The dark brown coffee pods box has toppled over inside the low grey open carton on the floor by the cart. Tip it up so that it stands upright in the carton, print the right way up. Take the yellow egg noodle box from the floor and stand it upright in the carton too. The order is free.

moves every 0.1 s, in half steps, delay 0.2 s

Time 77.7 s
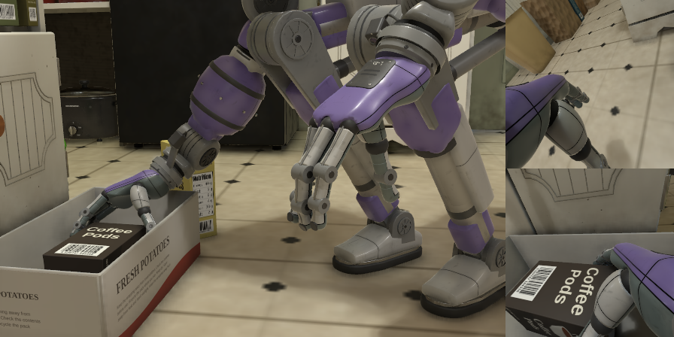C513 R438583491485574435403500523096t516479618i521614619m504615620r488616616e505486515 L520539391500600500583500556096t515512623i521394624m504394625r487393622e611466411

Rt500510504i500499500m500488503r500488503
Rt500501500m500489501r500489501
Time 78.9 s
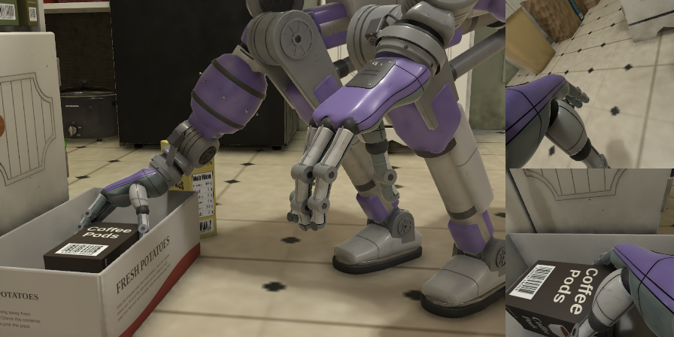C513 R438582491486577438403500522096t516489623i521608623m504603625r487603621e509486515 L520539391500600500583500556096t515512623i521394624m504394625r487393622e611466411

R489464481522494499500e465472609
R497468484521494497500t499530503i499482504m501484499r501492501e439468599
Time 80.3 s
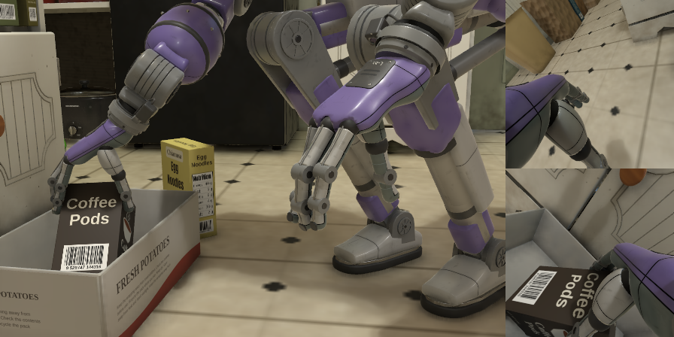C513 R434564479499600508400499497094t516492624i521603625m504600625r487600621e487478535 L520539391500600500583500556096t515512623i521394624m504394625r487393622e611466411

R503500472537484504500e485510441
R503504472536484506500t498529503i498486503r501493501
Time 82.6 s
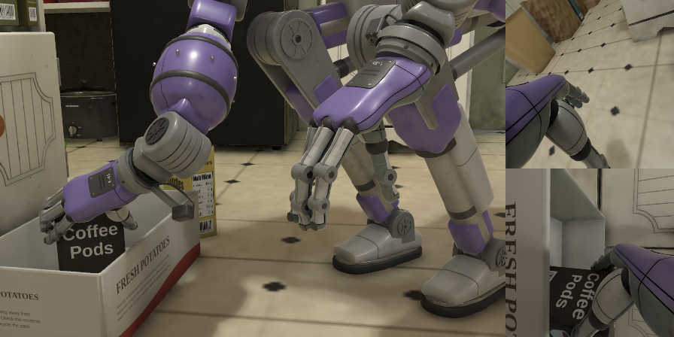C513 R436571466473567569407500463096t516485622i520607624m503603626r487603622e487482491 L520539391500600500583500556096t515512623i521394624m504394625r487393622e611466411

R503460492495500498500t499493496i501511492m501507496r500507496
R507442490494498496500t500498498i500504496
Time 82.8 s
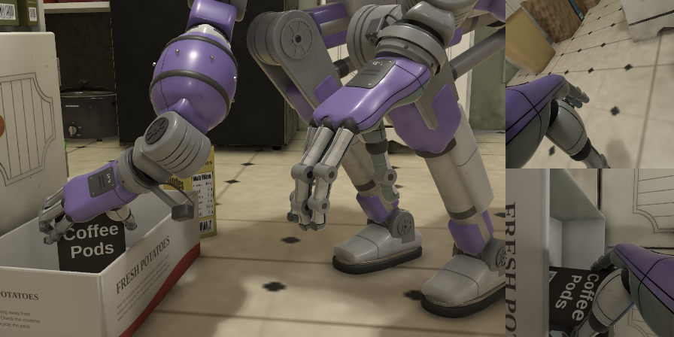C513 R436570466473567569407500463096t516486622i521607624m503607625r487607621e487482491 L520539391500600500583500556096t515512623i521394624m504394625r487393622e611466411

R510424502489496494500i500499501e484504592
R516416521485496491500t500501501e482496613
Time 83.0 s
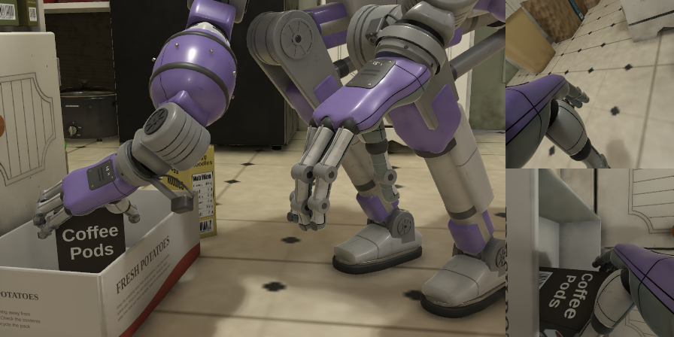C513 R436567465473568568407500463096t515480619i521615619m504613621r487613618e486482496 L520539391500600500583500556096t515512623i521394624m504394625r487393622e611466411

R521430557482494488500i500497502
R525456585480494489500
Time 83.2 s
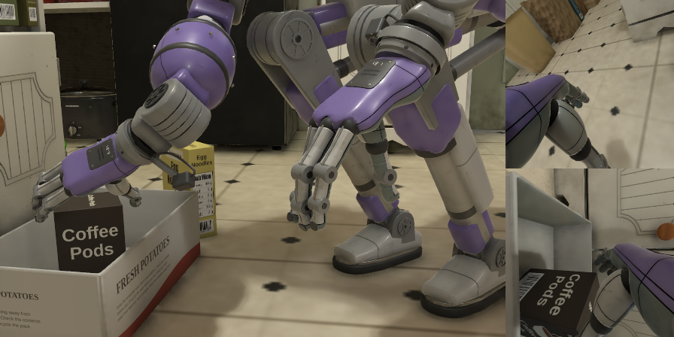C513 R437560465474571565407501462096t515481618i521616618m504613621r487614617e485483505 L520539391500600500583500556096t515512623i521394624m504394625r487393622e611466411

R526474604480494489500
R527480606480496489500
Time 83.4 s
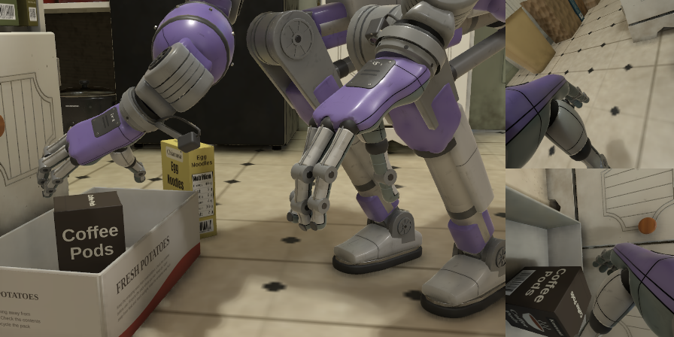C513 R439552469475577559408502460096t515480619i521614620m504614621r487614617e483482518 L520539391500600500583500556096t515512623i521394624m504394625r487393622e611466411

R526480609480496489500e492430630
R526480609480494489500
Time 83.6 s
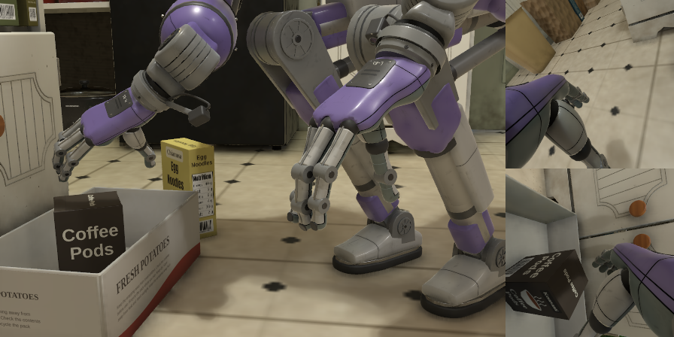C513 R442549479477582553409502458096t515481619i521613620m504614621r487614617e484478533 L520539391500600500583500556096t515512623i521394624m504394625r487393622e611466411

R526482609480494489500
R526482613480494489500
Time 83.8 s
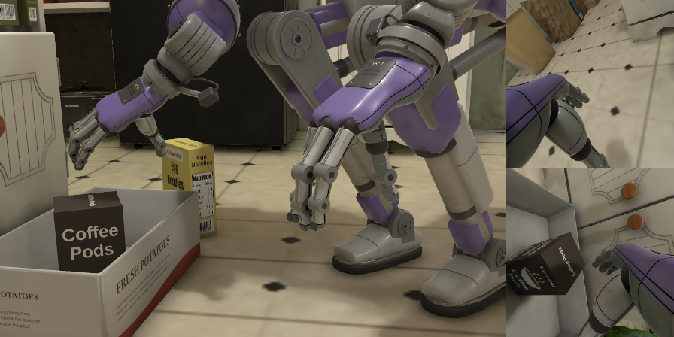C513 R445547490479586546410502456096t515481619i521613620m504614621r487614617e483471547 L520539391500600500583500556096t515512623i521394624m504394625r487393622e611466411

R524482610479494487500
R526480609479494487500
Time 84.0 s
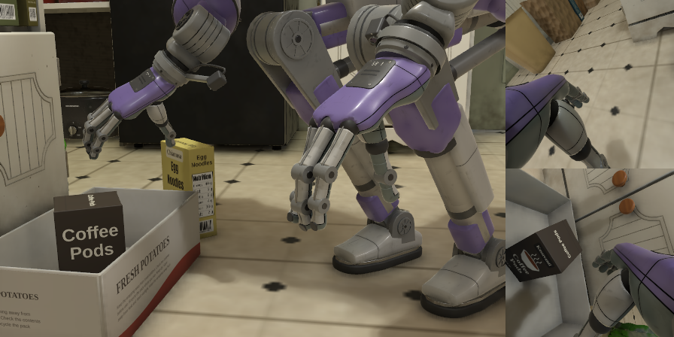C513 R448545501482590539411502454096t515481619i521613620m504614621r487614617e482462559 L520539391500600500583500556096t515512623i521394624m504394625r487393622e611466411

R526482609480494489500e459382546
R526482609480496489500
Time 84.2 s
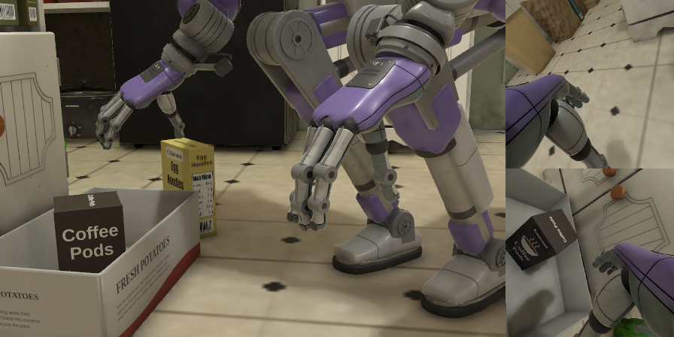C513 R451543512484593532412502452096t515481619i521613620m504614621r487614617e480450568 L520539391500600500583500556096t515512623i521394624m504394625r487393622e611466411

R525484611479496487500
R526488609479496487500
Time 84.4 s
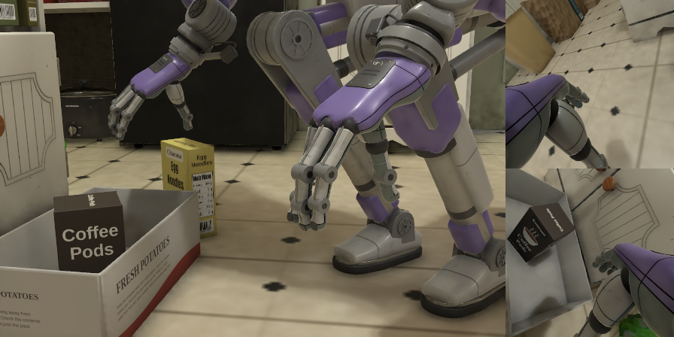C513 R454541522487596525414502450096t515481619i521613620m504614621r487614617e476438573 L520539391500600500583500556096t515512623i521394624m504394625r487393622e611466411

R524504605480494489500
R524522605480494489500
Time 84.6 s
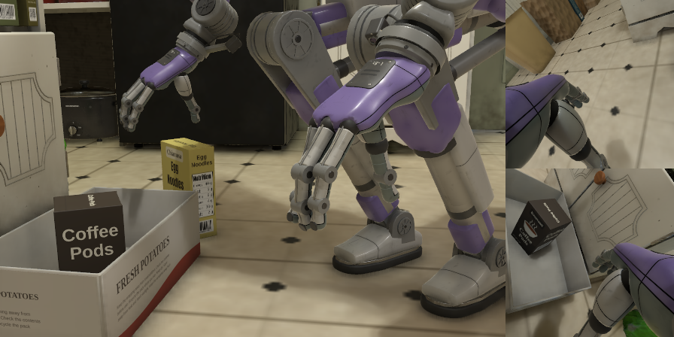C513 R456540533491598517415501448096t515481619i521613620m504614621r487614617e472427575 L520539391500600500583500556096t515512623i521394624m504394625r487393622e611466411

R521534587483496490500
R516536567486498493500
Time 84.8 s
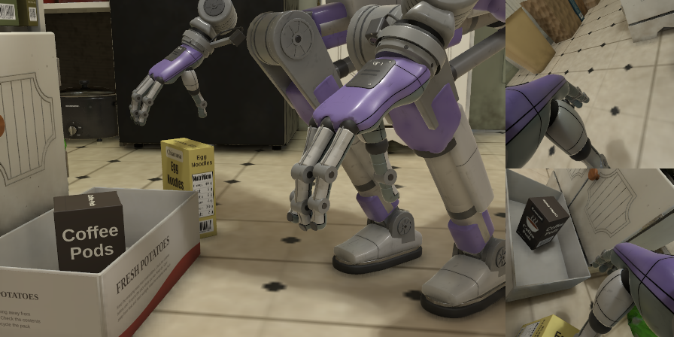C513 R459540544494599510416501446096t515481619i521613620m504614621r487614617e469422575 L520539391500600500583500556096t515512623i521394624m504394625r487393622e611466411

R511526539491500495500
R505512515497500497500
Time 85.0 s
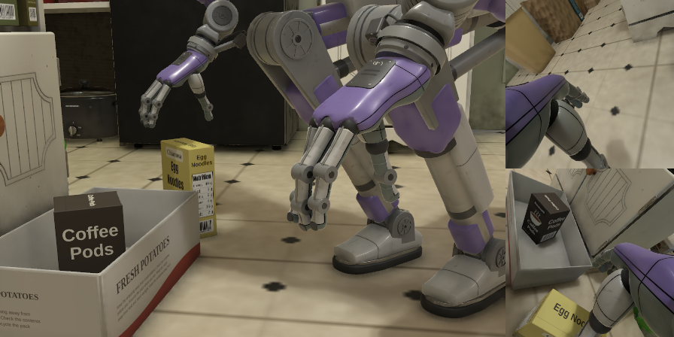C513 R461543553498600504417500444096t515481619i521613620m504614621r487614617e472423576 L520539391500600500583500556096t515512623i521394624m504394625r487393622e611466411

hold
hold
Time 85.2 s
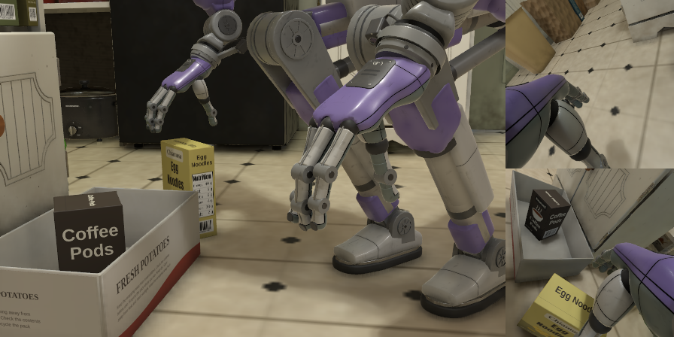C513 R463546558500600500417500444096t515481619i521613620m504614621r487614617e474426577 L520539391500600500583500556096t515512623i521394624m504394625r487393622e611466411

R499510498t500502501m500499501r500500501
R499522498t500507504i500494504m500493504r500494504
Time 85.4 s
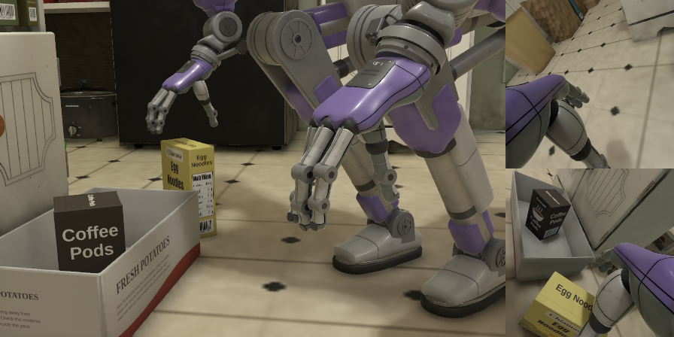C513 R463546558500600500417500444096t515481619i521613620m504614621r487614617e475426577 L520539391500600500583500556096t515512623i521394624m504394625r487393622e611466411

R501536497t500511505i500490505m500488504r500488504
R502542499t500512504i500487505m500488503r500487503
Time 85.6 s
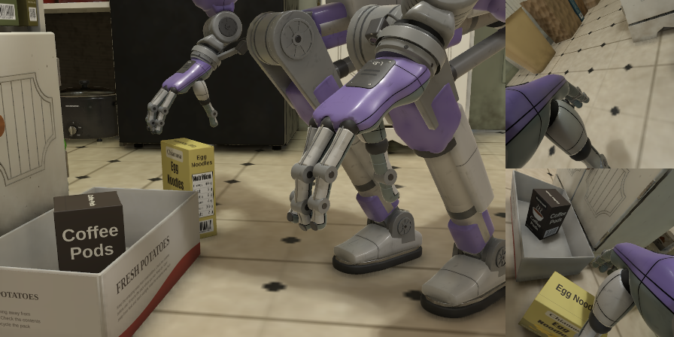C513 R463547558500600500417500444096t515481619i521613620m504613621r487614617e475426577 L520539391500600500583500556096t515512623i521394624m504394625r487393622e611466411

R502548499t500511502i500489502m500490501r500490501
R500546500t500506501i500497501m500500501r500497500
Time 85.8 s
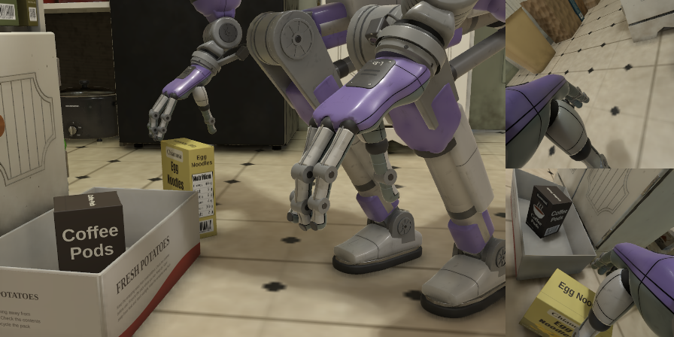C513 R463550558500600500417500443096t515487623i521608623m504607624r487608621e477430577 L520539391500600500583500556096t515512623i521394624m504394625r487393622e611466411

R500540500t500494499m500499500r500499500
R500530500t500497500i500498500m500497500r500498500
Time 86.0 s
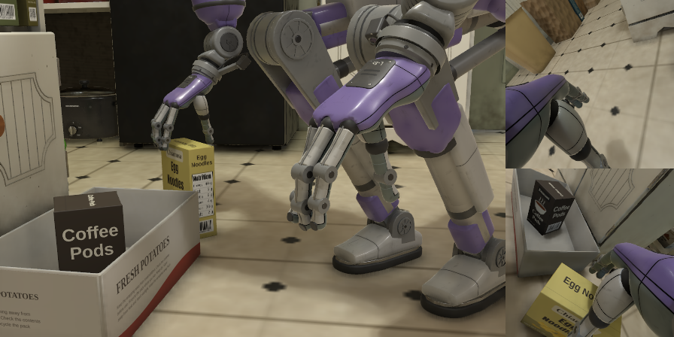C513 R463555558500600500417500444089t515495625i521599626m504599625r487600622e481434576 L520539391500600500583500556096t515512623i521394624m504394625r487393622e611466411

R502518499t500502500
Rt500511502i500497501m499500500
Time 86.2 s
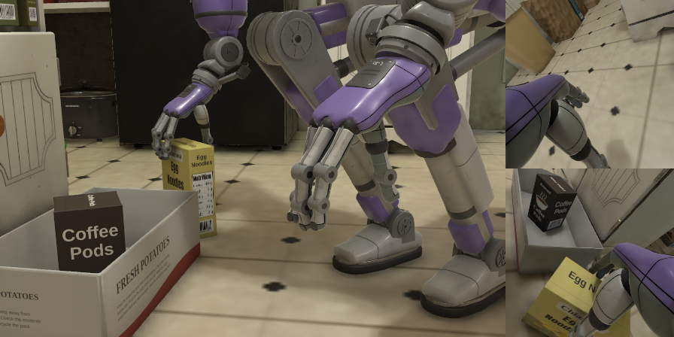C513 R463560558500600500417500444090t515495625i521600626m504600626r487599622e483439575 L520539391500600500583500556096t515512623i521394624m504394625r487393622e611466411

Rt501521502i499492502m500497500
Rt500500499i500500499m500500499
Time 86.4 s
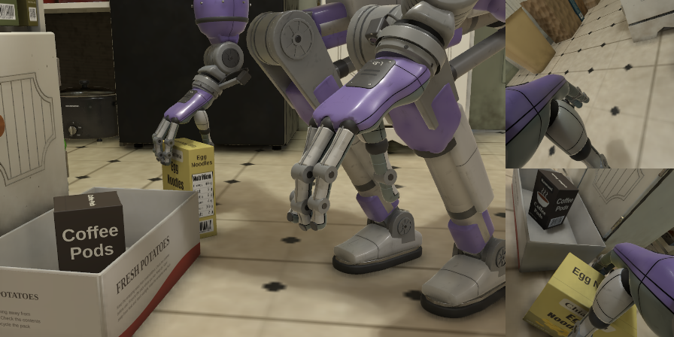C513 R463562558500600500417500444088t515494625i521597626m504597626r487597622e484441575 L520539391500600500583500556096t515512623i521394624m504394625r487393622e611466411

Rt500501500i500500499m500498500r500496500
R498502501t500493498i500504498m500496500r500495500
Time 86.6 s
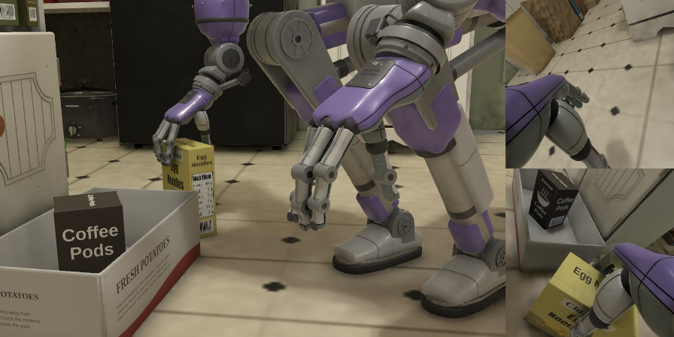C513 R464562558500600500417500444076t515504626i521594627m504597626r487597622e484441575 L520539391500600500583500556096t515512623i521394624m504394625r487393622e611466411

R500504500t500503499i500496499m500491500r500491500
Rt500506499i500490500m500488500r500488500
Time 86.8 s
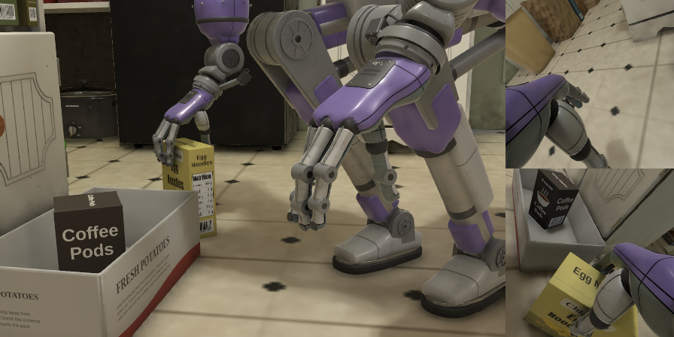C513 R464562558500600500417500444077t515503625i521594626m504596625r487596622e484441575 L520539391500600500583500556096t515512623i521394624m504394625r487393622e611466411

Rt500510500i500488500m500488500r500488500
Rt500510500i500488500m500488500r500488500
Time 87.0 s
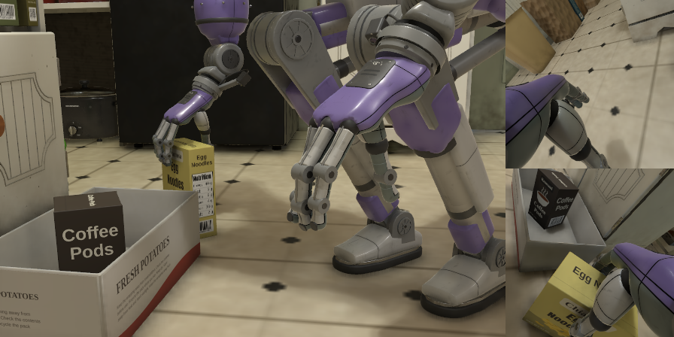C513 R463562558500600500417500444074t515503625i521594625m504591625r487591622e484441575 L520539391500600500583500556096t515512623i521394624m504394625r487393622e611466411

Rt500510500i500488500m500495500r500496500
Rt500499500i500495500m500499500r500499500
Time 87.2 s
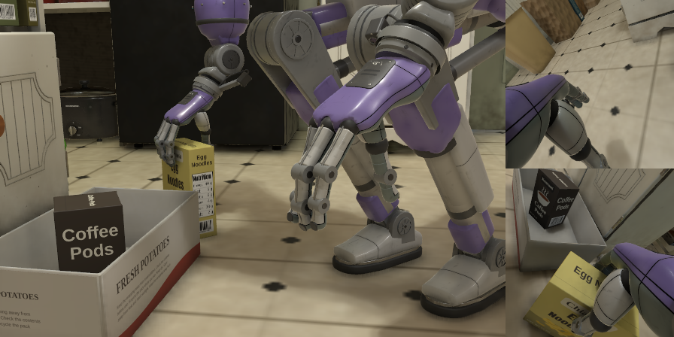C513 R463562558500600500417500444060t515509625i521585626m504583625r487582622e484441575 L520539391500600500583500556096t515512623i521394624m504394625r487393622e611466411

Rt500511499m500497499r500499500
Rt501523497i500491498m500494498r500497499
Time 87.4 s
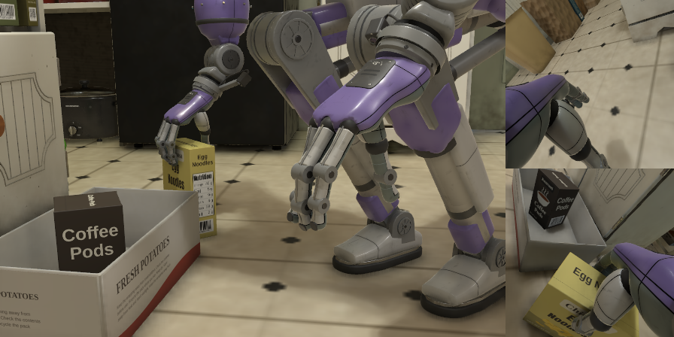C513 R463562558500600500417500444056t515509625i521580626m504580626r487580622e484441575 L520539391500600500583500556096t515512623i521394624m504394625r487393622e611466411

R500498500t502531495i500486498m500492498r500496499
R499484498t502529495
R496466495500498500500t502530494i499483497m500489498
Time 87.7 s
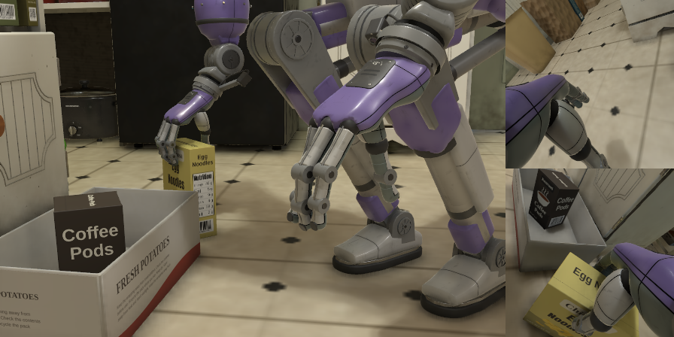C513 R463562558500600500417500444055t515510625i521580625m504580625r487580622e484441575 L520539391500600500583500556096t515512623i521394624m504394625r487393622e611466411

R493444490500496500500t501530494
R493428484500492500500i500482497
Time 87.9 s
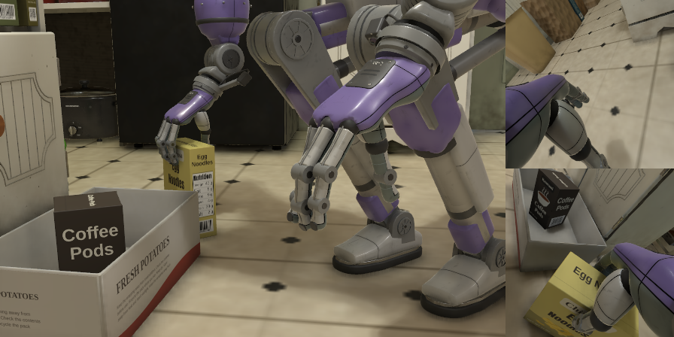C513 R464562558500600500417500444053t516511625i521580625m504580625r487580621e484440575 L520539391500600500583500556096t515512623i521394624m504394625r487393622e611466411

R489416474500488500500r501496500
R485408465500484500500
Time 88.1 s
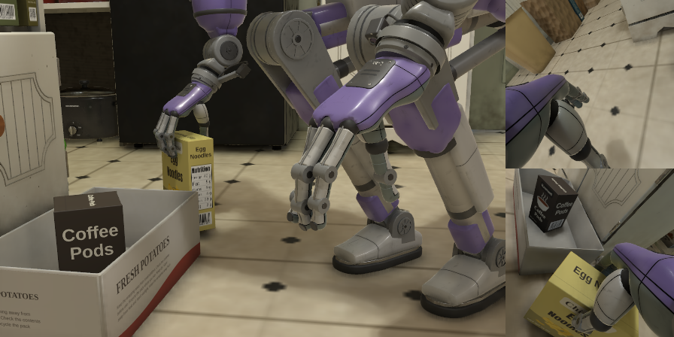C513 R463556557500600500418500443053t516511625i520580625m504580625r487579621e481435576 L520539391500600500583500556096t515512623i521394624m504394625r487393622e611466411

R482404460500482500500
R482404455500480500500
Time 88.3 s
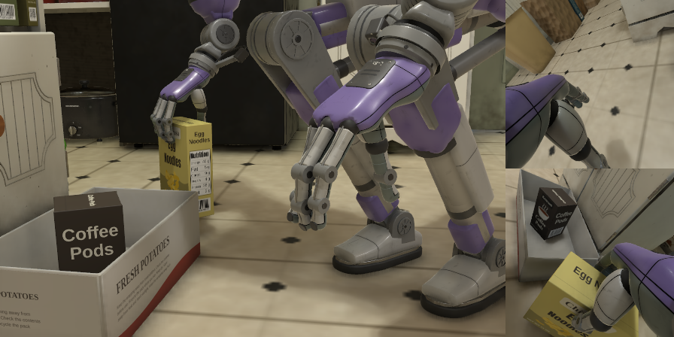C513 R462548555500600500420500439053t516511625i521580625m504579625r487579621e475427577 L520539391500600500583500556096t515512623i521394624m504394625r487393622e611466411

R479412448498476501500
R473426438497472499500t499530494r500495499e443432455 Le501500502
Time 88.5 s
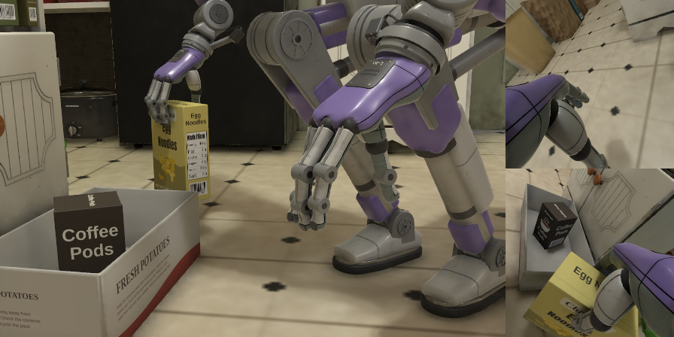C513 R460538551500600501424500435053t516511625i521580625m504579625r488579622e467418574 L520539391500600500583500556096t515512623i521394624m504394625r487393622e611466411

R469452429499468498500e464448468
R465476421500466500500e480472480
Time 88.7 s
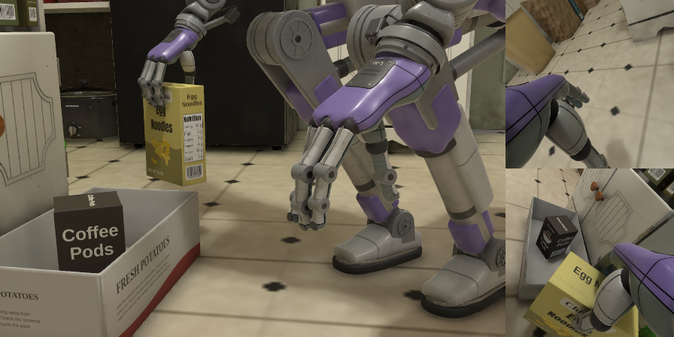C513 R458529545500600501430500429053t516511625i521580625m504579625r488579622e458410569 L520539391500600500583500556096t515512623i521394624m504394625r487393622e611466411

R466490419500464500500
R466498419498464501500
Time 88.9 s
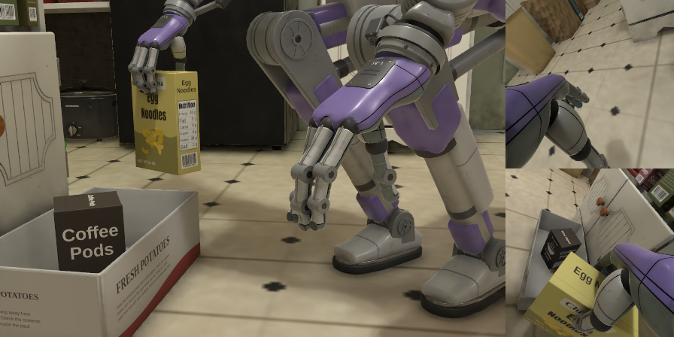C513 R455523538500600500438500421053t516511625i521579625m504579625r487579622e454404565 L520539391500600500583500556096t515512623i521394624m504394625r487393622e611466411

R466506419497462499500
R467514416497462499500
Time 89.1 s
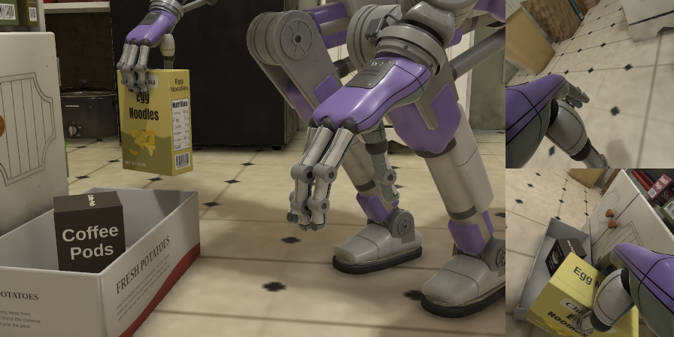C513 R451523530500600501449501414053t516511625i521579625m504579625r487579622e453403564 L520539391500600500583500556096t515512623i521394624m504394625r487393622e611466411

R473518433500470500500
R481514462501484502500
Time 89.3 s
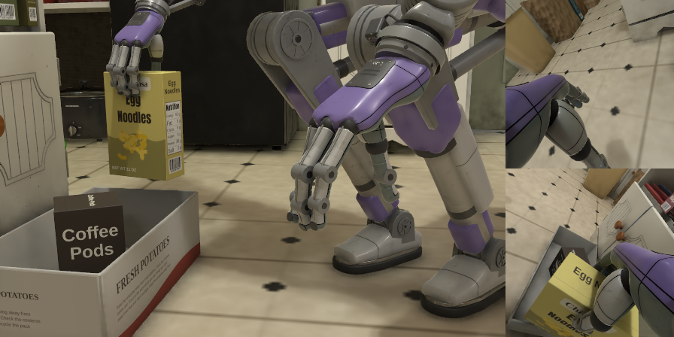C513 R448523521500600500461500408053t516511625i521579625m504579625r487579622e454405565 L520539391500600500583500556096t515512623i521394624m504394625r487393622e611466411

R490508487
hold
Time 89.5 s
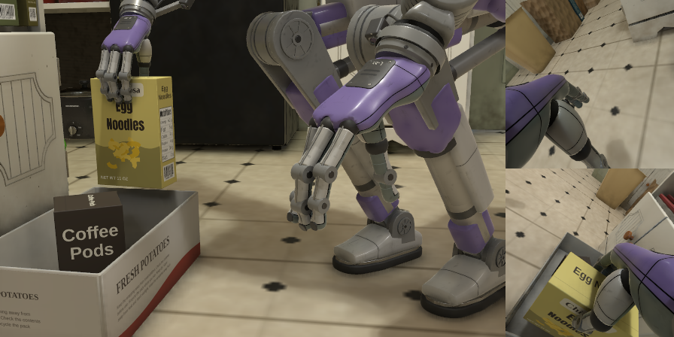C513 R445525514501600500472500404053t516511625i521579625m504579625r487579622e458411568 L520539391500600500583500556096t515512623i521394624m504394625r487393622e611466411

hold
hold
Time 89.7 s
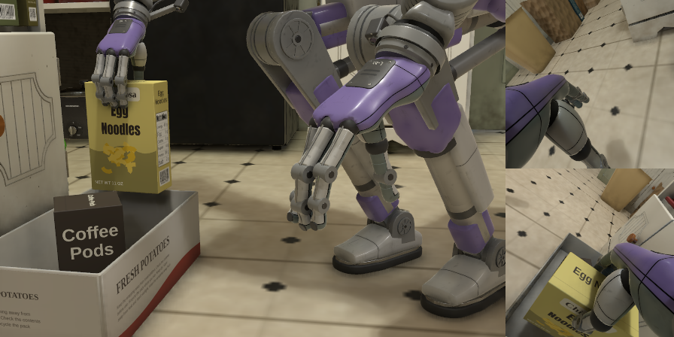C513 R444526512500600501474501403053t515511625i521579625m504579625r487579622e460414570 L520539391500600500583500556096t515512623i521394624m504394625r487393622e611466411

R497508499500506500500
R496518495500512500500
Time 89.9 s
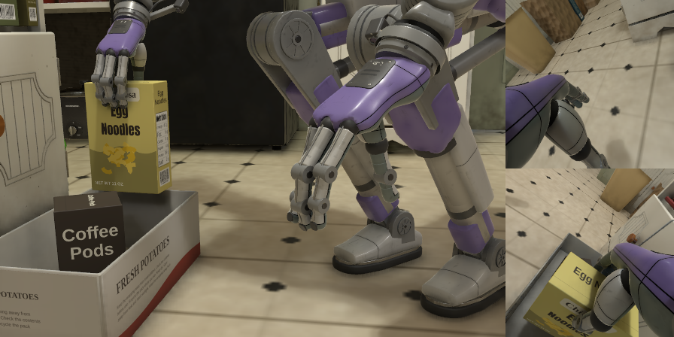C513 R444526512500600500474500403053t515511625i521579625m504579625r487579622e460414570 L520539391500600500583500556096t515512623i521394624m504394625r487393622e611466411

R496528491500520500500
R493538490500526500500e617610538
